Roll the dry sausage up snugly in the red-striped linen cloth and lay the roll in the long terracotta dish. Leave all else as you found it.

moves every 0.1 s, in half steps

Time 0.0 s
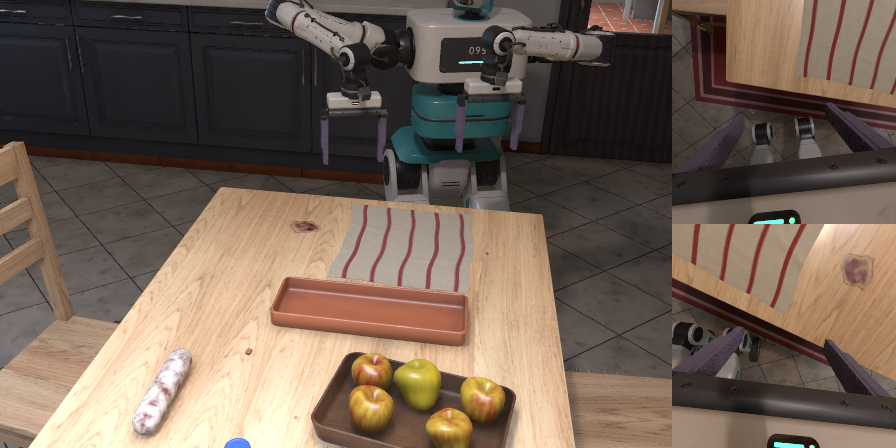C528 R516690686500600500401500488128e471608745 L598678678500600500401500488128e666623707

hold
B500500497
B500500490
B500500479
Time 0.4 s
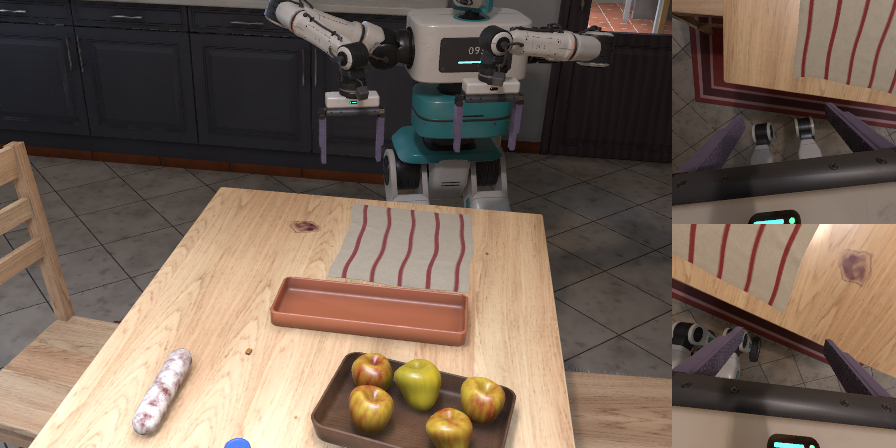C528 R514690688500600500400500490128e470608746 L595678678500600500401500490128e665623707

R498500500 B500500469
L498500500 B500500460
B500500451
L498500500 B500500443
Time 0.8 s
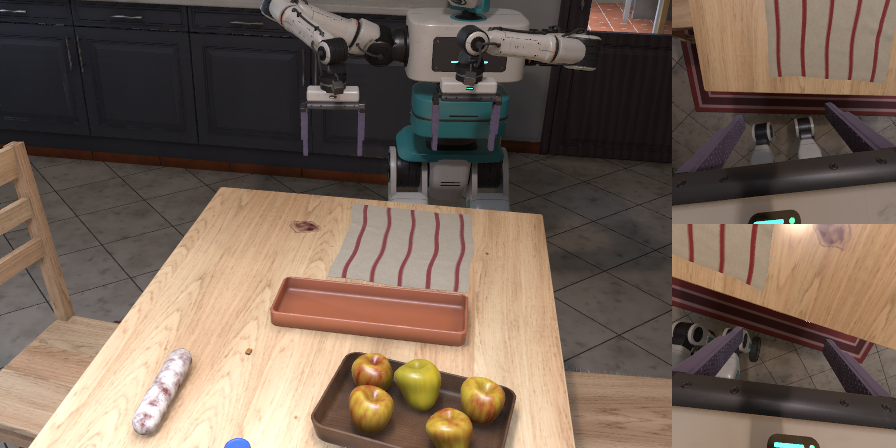C528 R503690698500600500400500501128e466609762 L583678678500600500400500501128e654623699

R499500502 B500500436
B500500431
B500500426
B500500423
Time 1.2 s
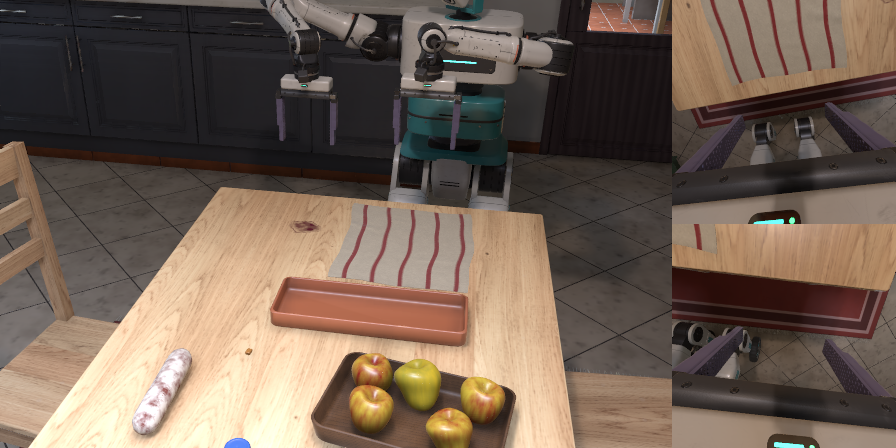C528 R486690720500600500402500522128e464609790 L560678684500600500402500522128e634623689

B500500422
B500500422
B500500423
B500500425
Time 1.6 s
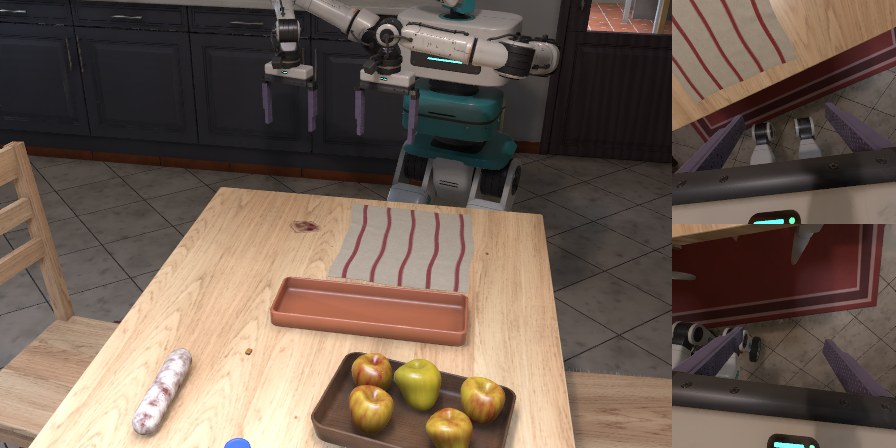C528 R472690752500600500412500547128e468609822 L534678697500600500412500547128e609623683

B500500429
B500500434
B500500441
B500500448
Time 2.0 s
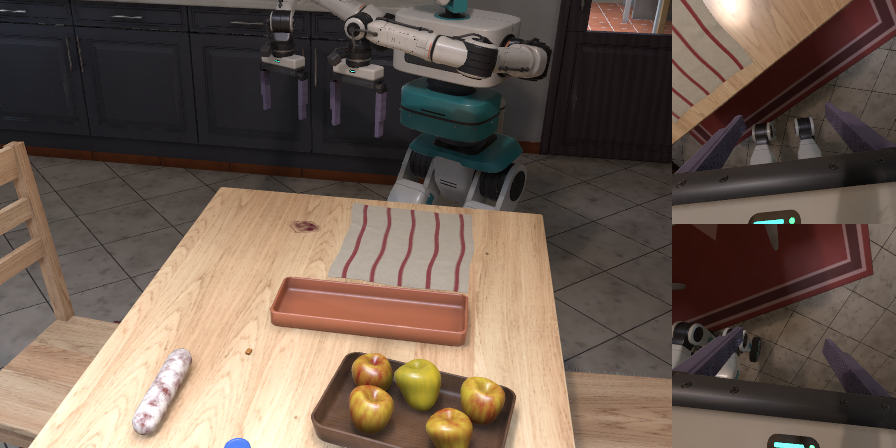C528 R467690774500600500422500562128e478609848 L519678710500600500421500562128e588623682

B500500457
B500500466
R500500498 B500500475
B500500485
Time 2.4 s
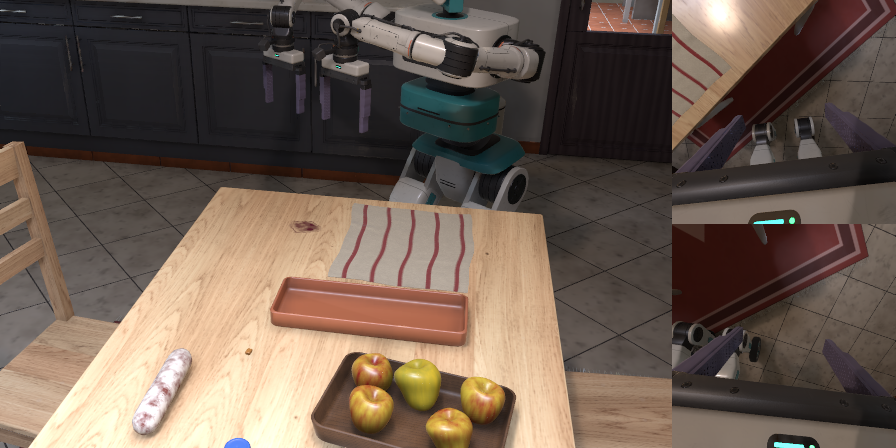C528 R466690789500600500429500570128e485609860 L510678719500600500429500570128e576623684

R500500498 L501500498 B501500493
B508500489
B519500475
B531499459
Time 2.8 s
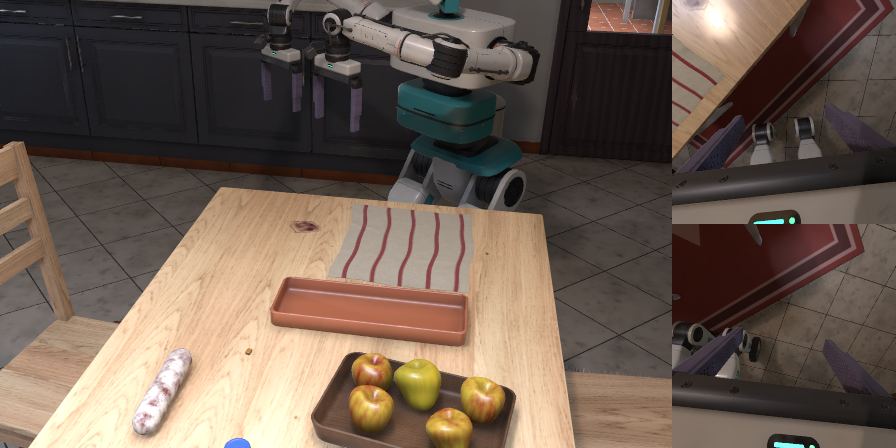C528 R463690793500600500434500575128e486609862 L503678720500600500433500575128e569623682

R498502500 L496502501 B541498446
B548497437
R500502502 B551497432
B550497432
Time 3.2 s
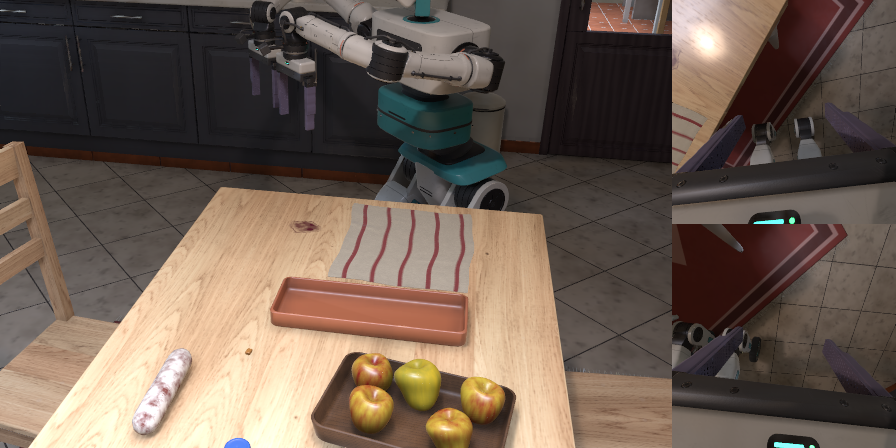C528 R450691805500600500449500586128e486609869 L475678726500600500449500586128e534623676

B547497436
B541497444
B533498455
R500498500 B523499469
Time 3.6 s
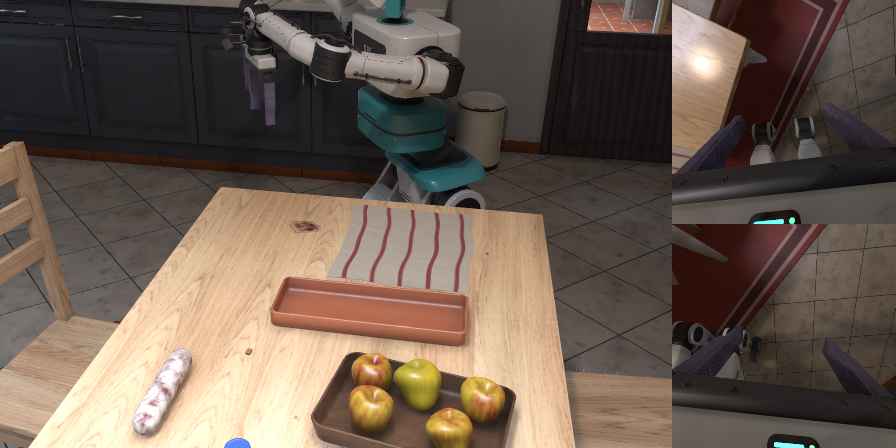C528 R441691818500600500464500593128e488609875 L453678736500600500463500593128e501623677

B511500485
R501498498 L501498498 B506500502
R501498498 B511500519
B523501535
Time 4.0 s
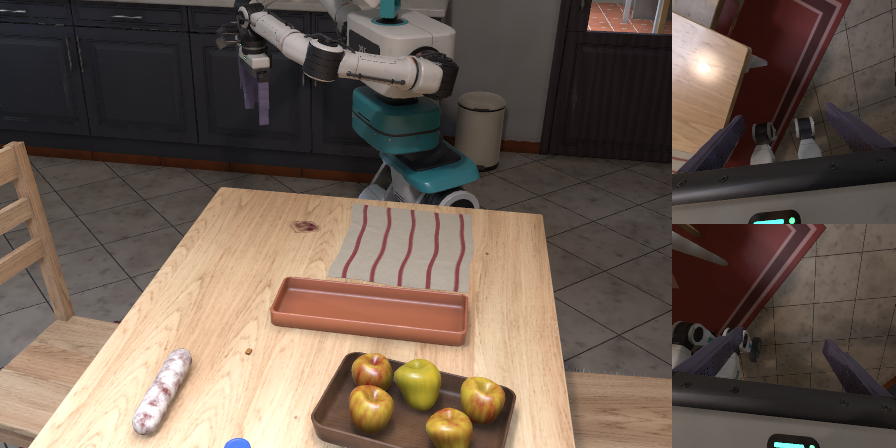C528 R436690813500600500462500592128e483609873 L450678732500600500461500592128e496623676

R495504497 L497504495 B535502549
R497502497 B543502559
B548503565
R500500498 B549503567
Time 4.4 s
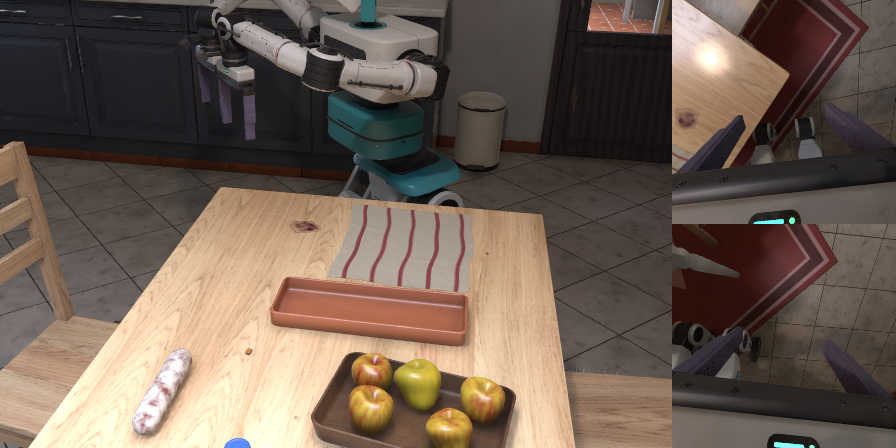C528 R411690781500600500445500584128e449608851 L440678703500600500445500584128e497623658

B547503566
B542502559
B534502549
B525501535
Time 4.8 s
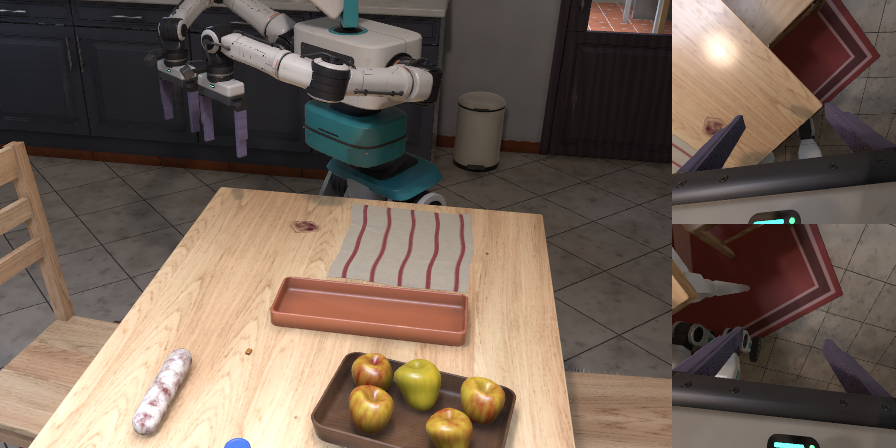C528 R395691747500600500432500573128e418608821 L436678676500600500432500573128e500623640

R501498504 B514501520
L501498504 B504500508
R501500506 L499498504 B499500506
B498500514
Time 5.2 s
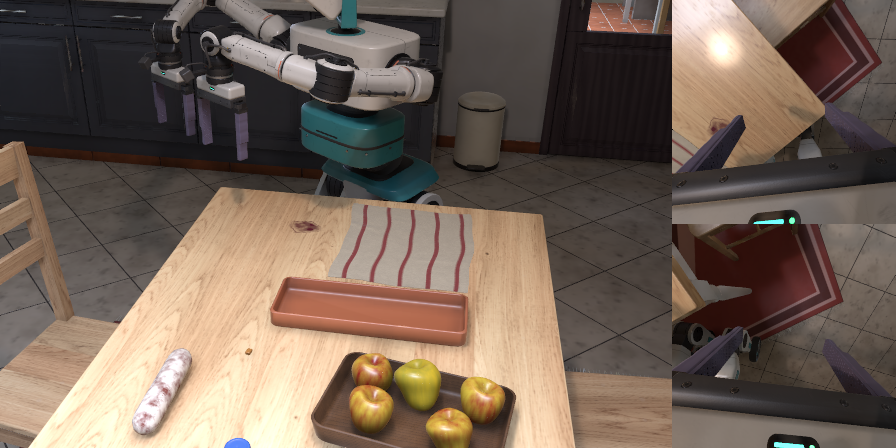C528 R393690743500600500429500571128e412608814 L437678673500600500429500571128e502623637

B500500524
R501500496 L501502498 B501500533
L502500500 B501500540
L502500500 B500500547
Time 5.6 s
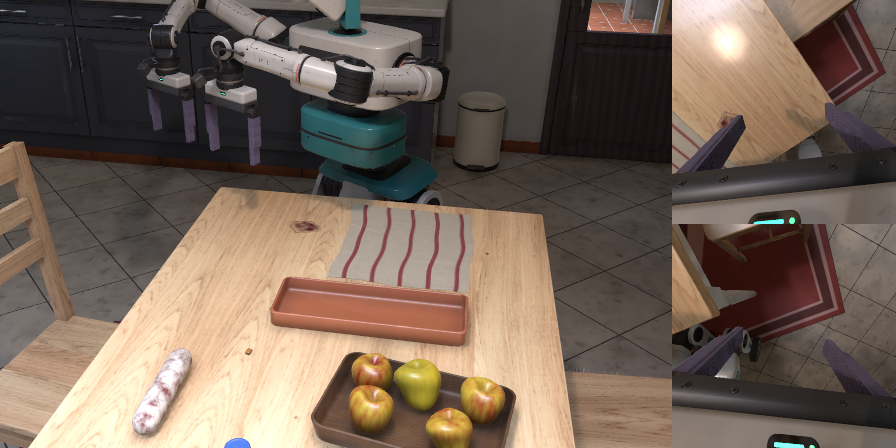C528 R394691728500600500422500563128e406608803 L445678663500600500422500563128e512623636

B500500554
R500500498 B500500560
B500500566
L501500498 B501500570
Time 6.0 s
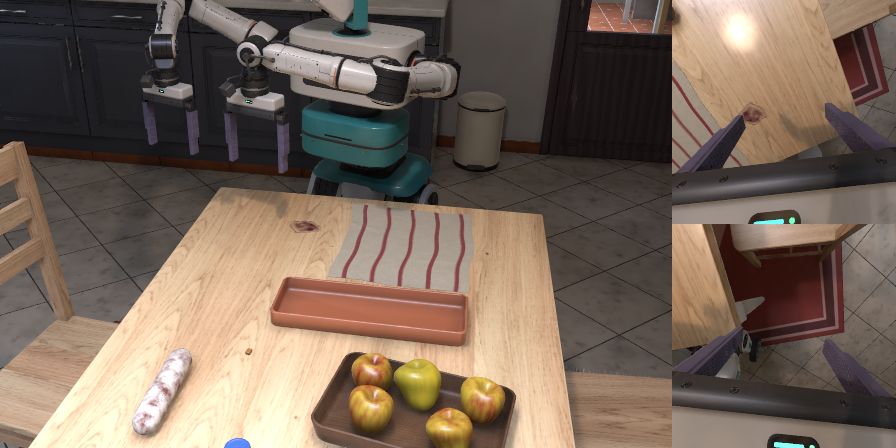C528 R399691703500600500412500547128e397608780 L461678650500600500411500546128e531623635

B501500574
B500500577
B500500579
R502498500 B500500580
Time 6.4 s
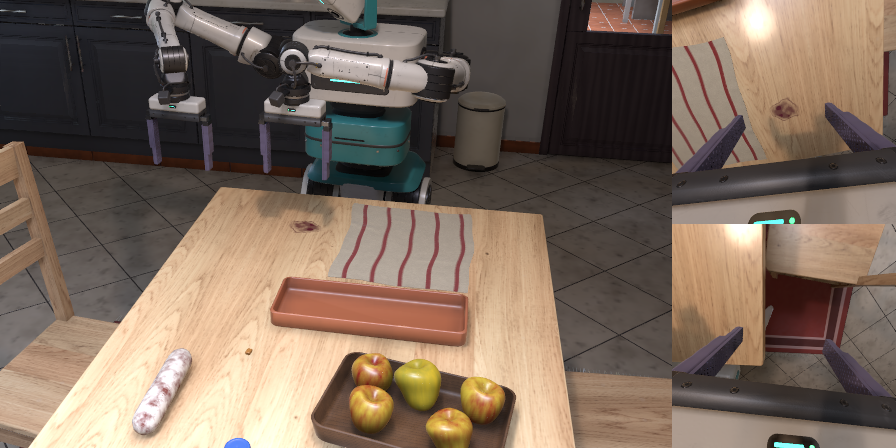C528 R411691675500600500403500524128e391608749 L485678637500600500403500524128e556623640

B500500581
B500500580
B500500578
B500500576
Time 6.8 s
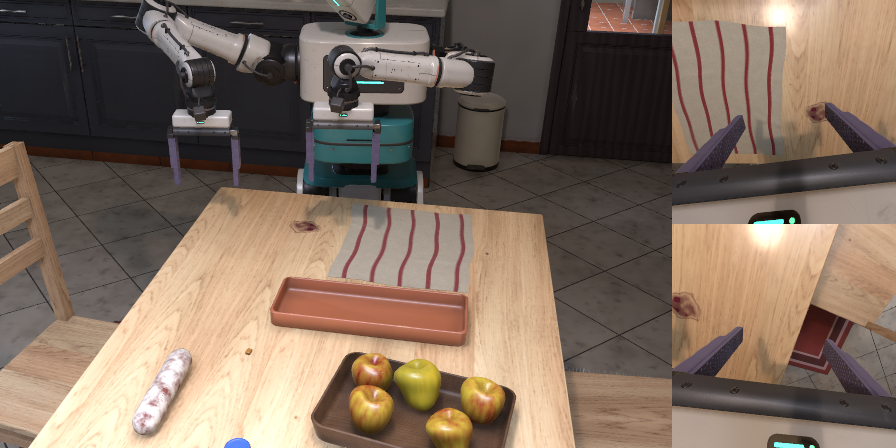C528 R431690649500600500400500500128e393608717 L511678631500600500400500500128e580623651

B500500573
B501500569
B501500563
R498500500 L498500500 B500500558
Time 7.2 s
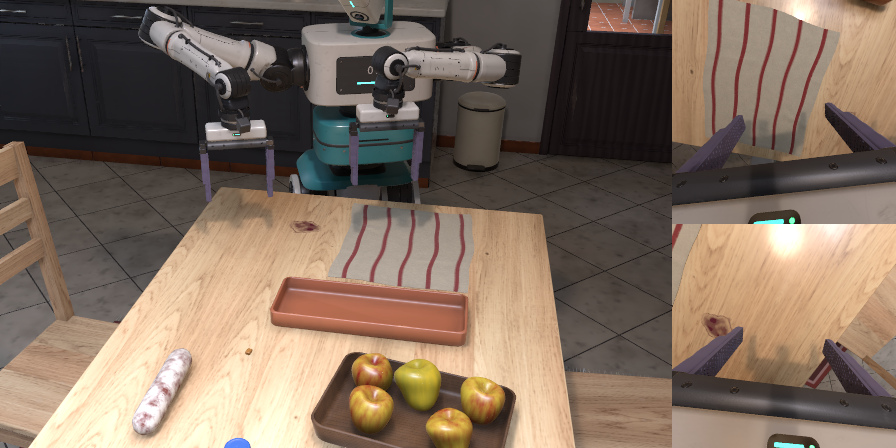C528 R452690632500600500402500480128e401608689 L534678631500600500402500479128e598623665

B500500552
B500500545
B500500537
B500500529
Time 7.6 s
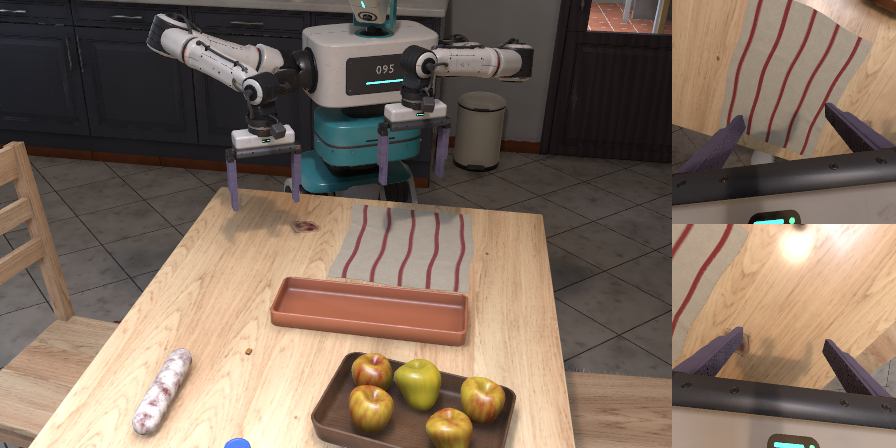C528 R467690624500600500406500467128e410608673 L548678633500600500406500467128e608623676

R498500500 B500500521
B500500513
R498500500 L498500499
hold
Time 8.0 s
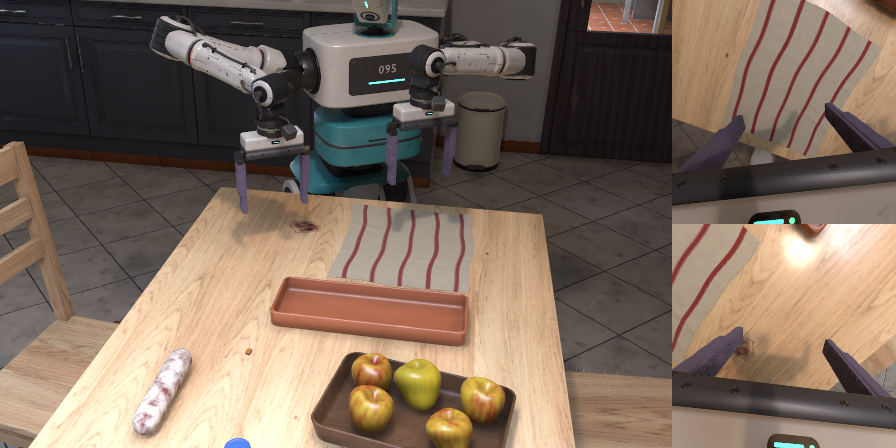C528 R470690622500600500407500464128e412608668 L552678634500600500407500463128e610623680

hold
hold
hold
R500500498
R498498490497504497500
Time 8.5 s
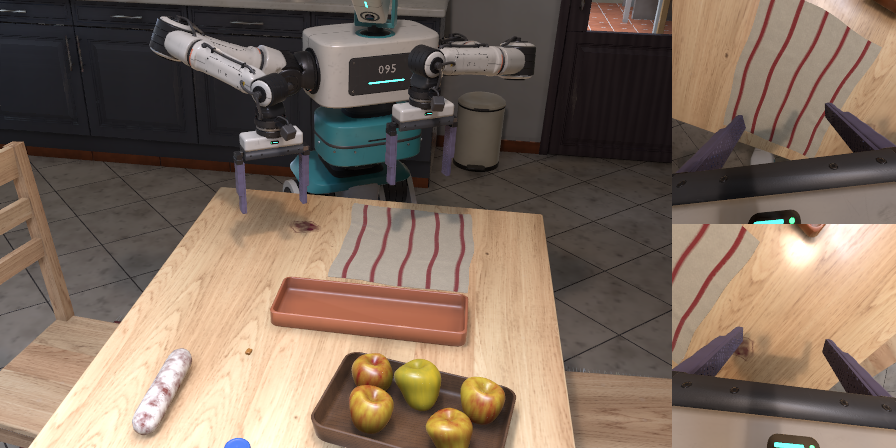C528 R470690622500600500407500464128e412608668 L552678634500600500407500464128e610623680

R496496474494508491500
R490494457491514488500e485512514
R485492444488518482500e484512518
R481488428483524479500e478524520
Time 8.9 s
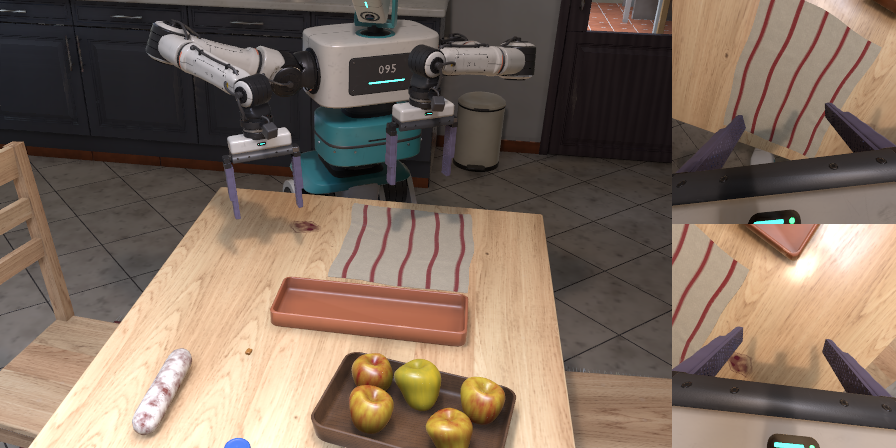C528 R467689611511599491404509475128e409611671 L552678634500600500407500463128e610623680

R472486414480528476500e474536520
R461488404477530472500e474544520
R451488396475532471500e474550520
R444490392474534469500e477556516
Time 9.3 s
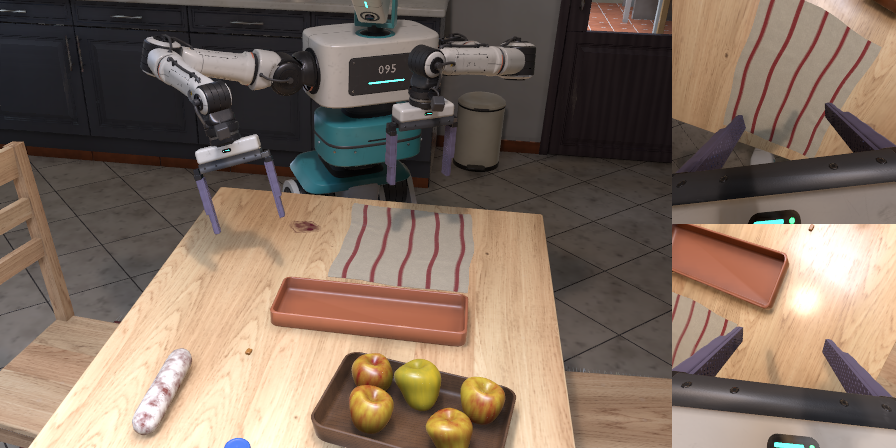C528 R460686593526593473403525493128e403621675 L552678634500600500407500464128e610623680

R437496389472534469500
R435504388473534471500e488566503
R438512391473534473500e494566493
R441518395474532477500
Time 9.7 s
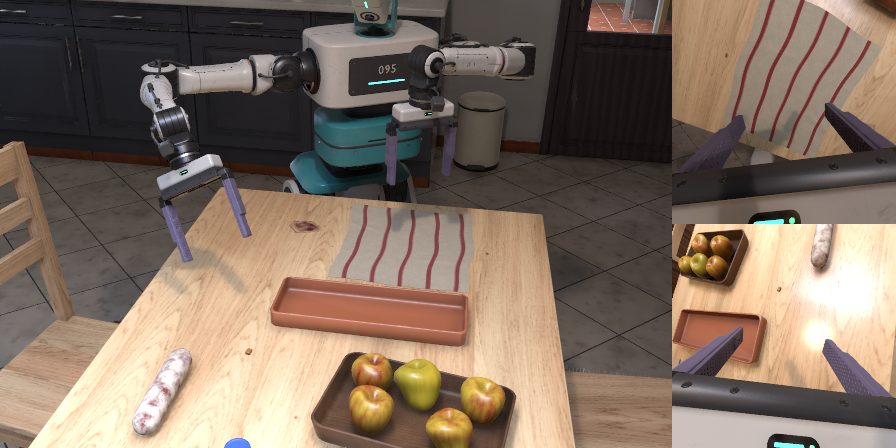C528 R445687569535578448412547510128e401636676 L552678634500600500407500464128e610623680

R447520397475528481500e509562477
R456526401478526485500e517556469
R470524406478522487500e523548466
R480520412477520491500e526540461
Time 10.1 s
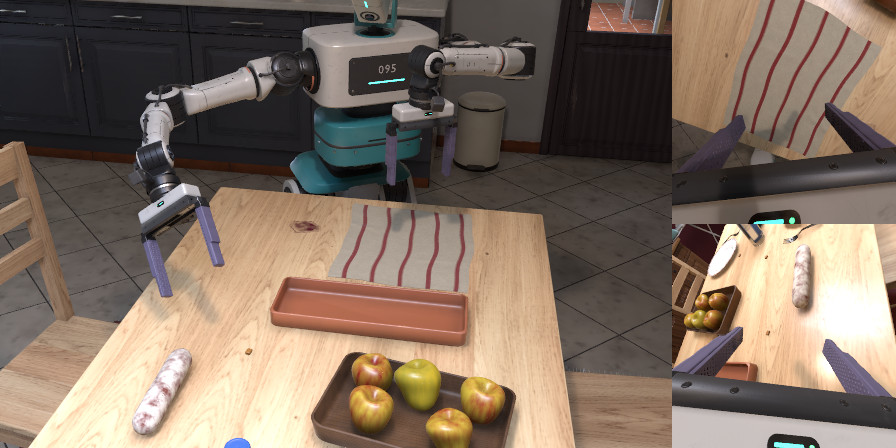C528 R435693545533561428423561517128e405649669 L552678634500600500407500463128e610623680

R487516419481516496500e530532462
R497508427481514498500e531524458
R503502434482512500500e529516467
R505496443484510502500e527508467
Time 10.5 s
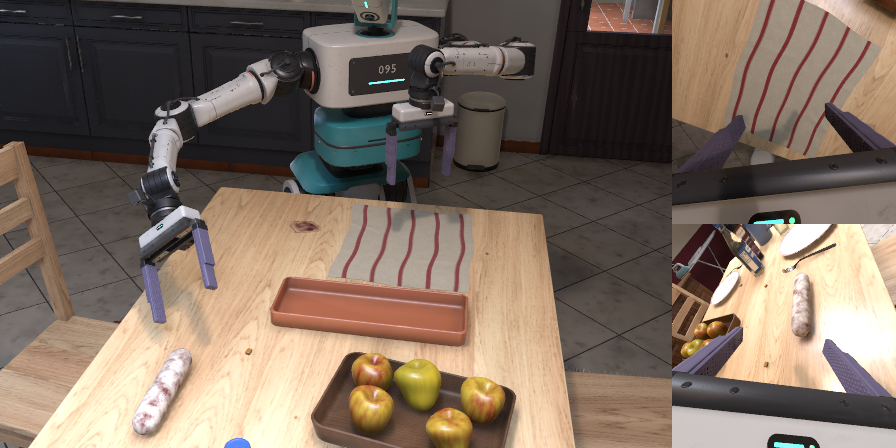C528 R435694531527551419425564516128e412655660 L552678634500600500407500463128e610623680

R505490452486506503500e526506469
R507490461491504504500e523504476
R506492472493504504500e518502479
R502492483494504501500
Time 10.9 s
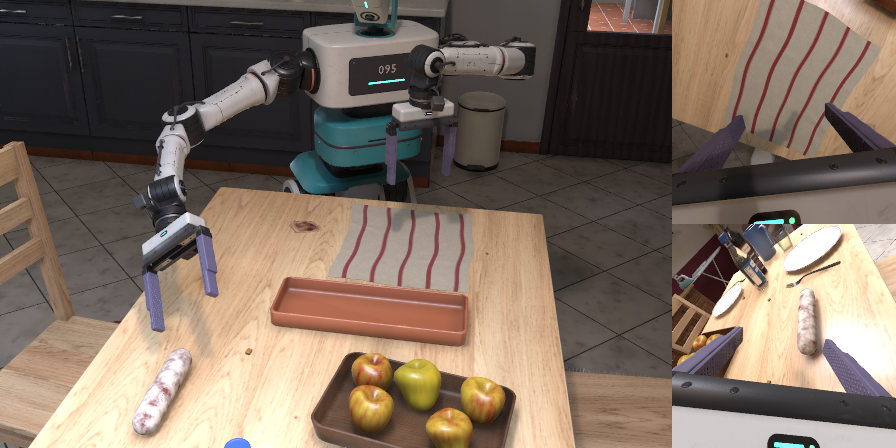C528 R437692521523545414424564513128e417656654 L552678634500600500407500464128e610623680

R501496494
hold
R500500498
hold
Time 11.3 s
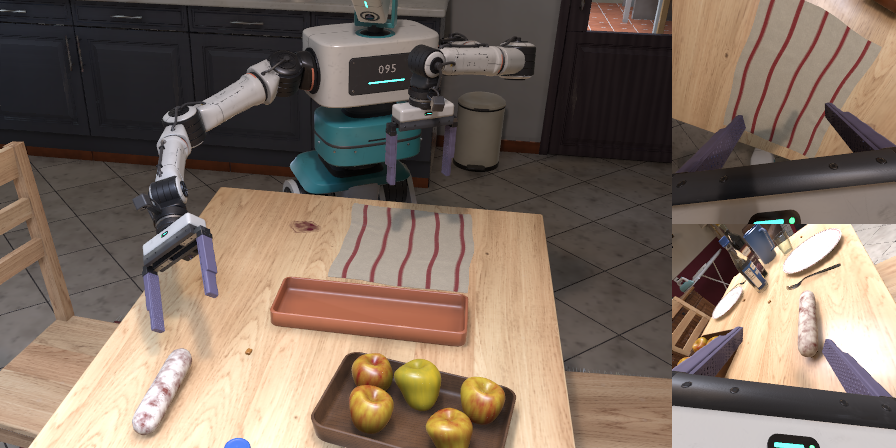C528 R436692521522544413424564513128e417656654 L552678634500600500407500464128e610623680

R500500500500500500495 L500500500500500500489
R500500500501500506500 L509504486496504501500
R500502498503500514485 L521512466492510500469
R503504497507498521500 L536520442487518499500
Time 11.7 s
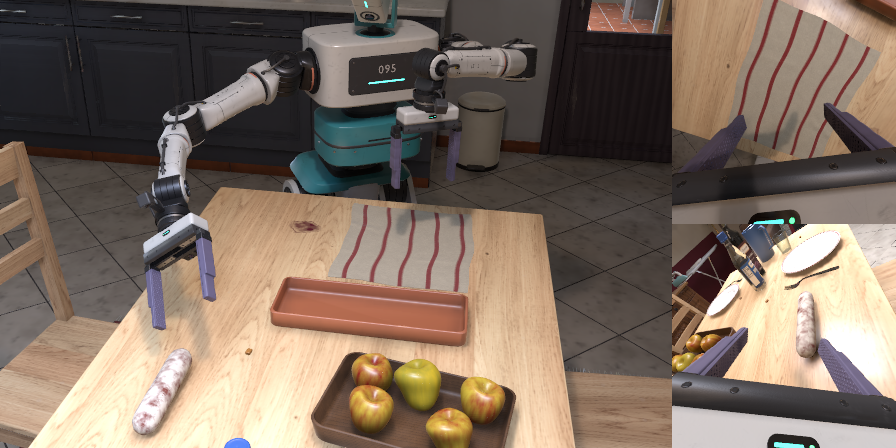C528 R437692521519547414420558514113e418655653 L555680629500600496405499469114e611624680

R503506497509498529490 L545526422481524498460
R501506496510500533500 L553528410477528497474
R499506496512500534490 L556528407475528498471e519520504
R499504494513500536500 L556530405475528498500e517518504
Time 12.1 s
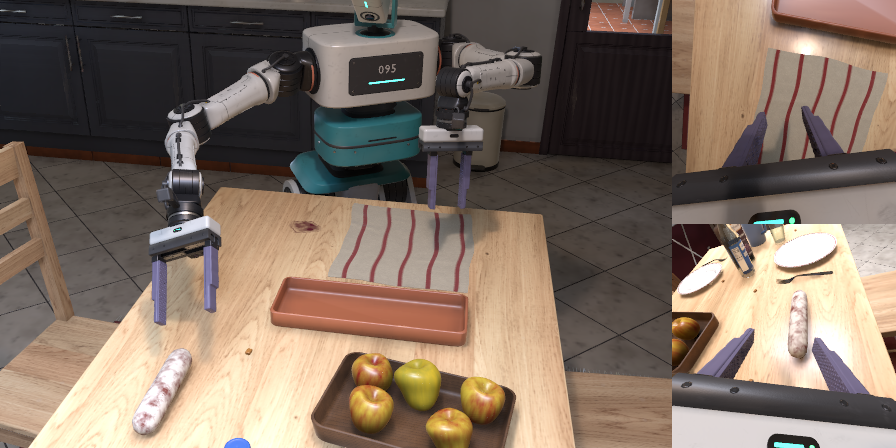C528 R437693520507558419408535517093e421653650 L567686610499598480401497489055e614628681

R499502494510500535490 L556530405475530498480
R499504496510500535500 L554528407475530498500
R499504496510500535495 L553526410475528498490
R501502496509500529500 L545522420479524499500
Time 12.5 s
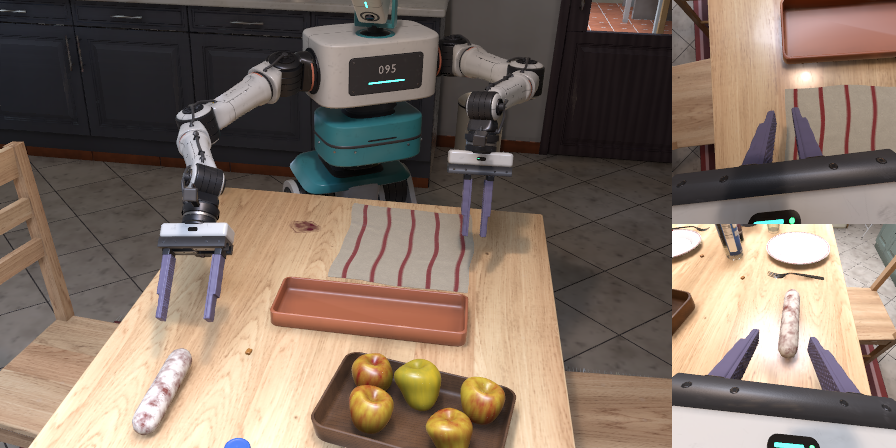C528 R437694519491563423402509518078e427651644 L579692590495593464401499512026e617634681

R500502498507500521500 L535518438484518500500
R500500498503500514500 L518510463489510498500
R500500500501500506500 L505502485494504499500
L499498496
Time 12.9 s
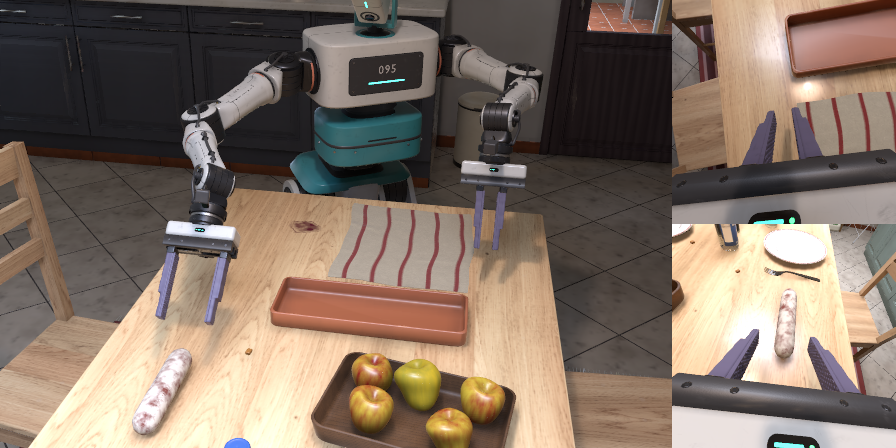C528 R437694518486564425402500519078e430651642 L582694583492591459402500519026e616638680

hold
hold
R496510491496500501500
R491524478492500502496
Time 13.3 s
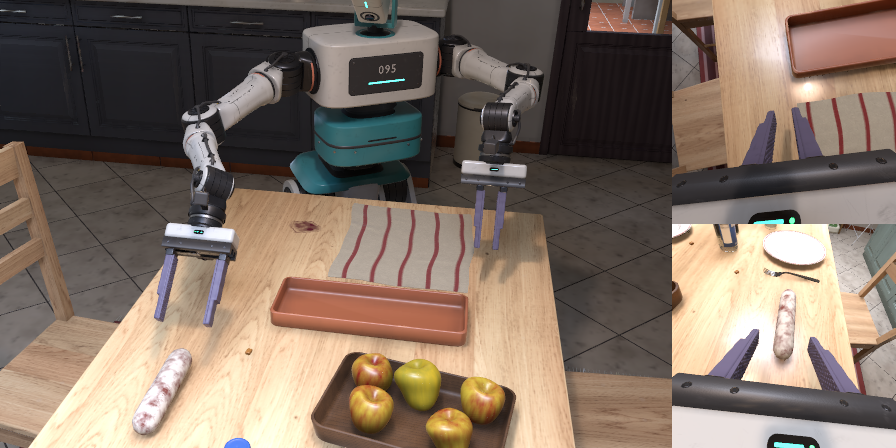C528 R436695518485563424402500519078e431651642 L582694583492590458402500519026e616638681

R490540467490498500500
R492550467490498500492
R494554473494500501500
R495554481498500500496
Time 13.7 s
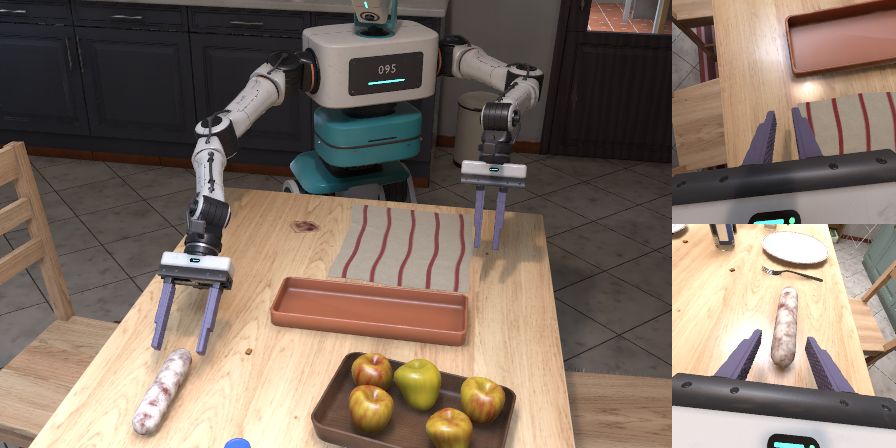C528 R434706510486559420402500518066e438656639 L582694583492591458402500519026e616638681

R498550484
R499544486
R500528492
R499512496
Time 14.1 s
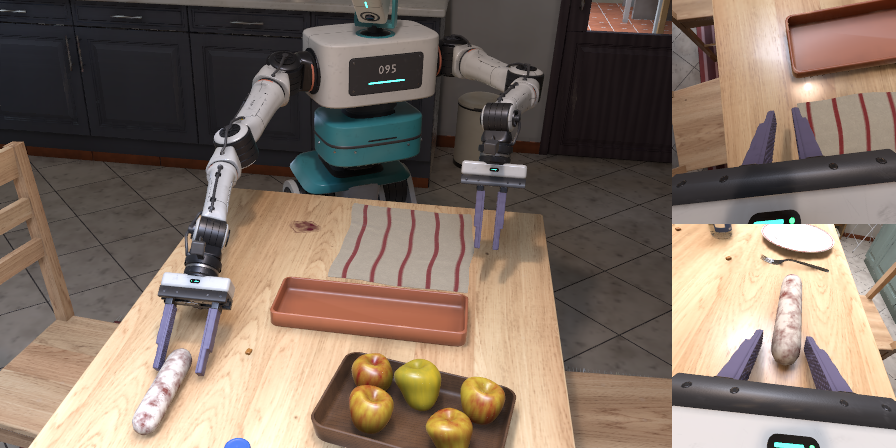C528 R434714508486558420402500518066e449660636 L582694583492591458402500519026e616638681

hold
R500498500500500500471
hold
hold
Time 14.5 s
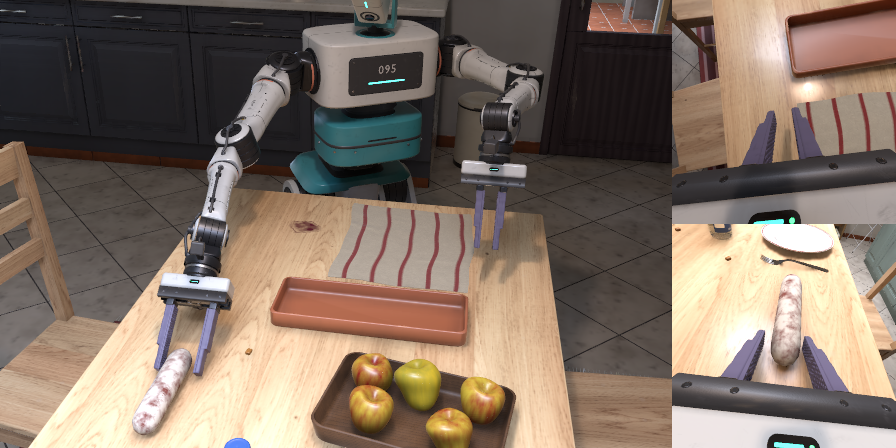C528 R434714508486558420402500518050e450660635 L582694583492591458402500519026e616638681

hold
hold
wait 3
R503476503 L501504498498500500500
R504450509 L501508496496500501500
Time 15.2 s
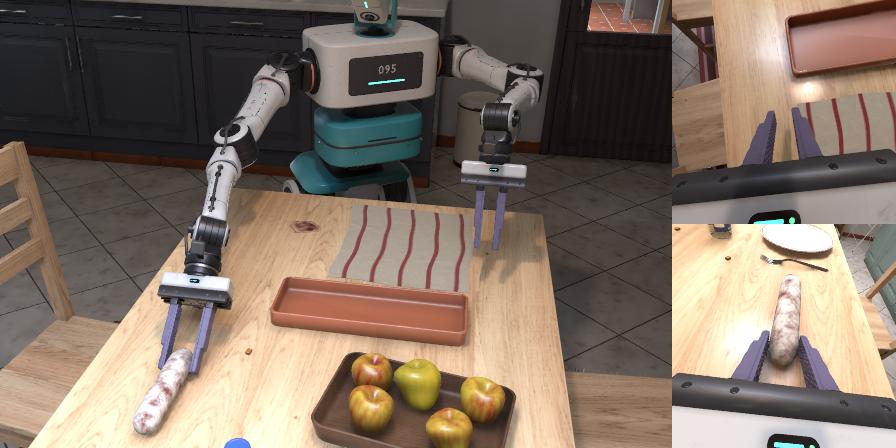C528 R434714508486559420402500518047e447659636 L582694583492590458402500519026e617638681

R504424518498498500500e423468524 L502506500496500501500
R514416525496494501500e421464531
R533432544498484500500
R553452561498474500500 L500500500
